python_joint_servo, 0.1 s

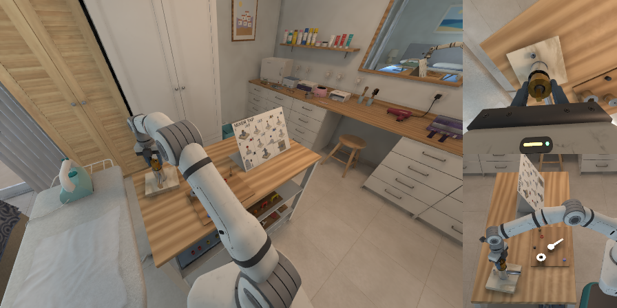R joints -24 47 62 1 71 -146, 678 279 148, -1 1 -100, -17 -98 -1, 44. Torso joints 501. Base. Camera 2 119 683, 72 -27 -64, -35 -94 0
arm.servo_j([-0.421, 0.825, 1.077, 0.011, 1.248, -2.550])
arm.gripper.move(0.044)
torso.move(0.501)
base.move(0.000, 0.000, 0.000)

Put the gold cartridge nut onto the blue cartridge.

arm.servo_j([-0.426, 0.822, 1.104, 0.005, 1.212, -2.020])
arm.gripper.move(0.034)
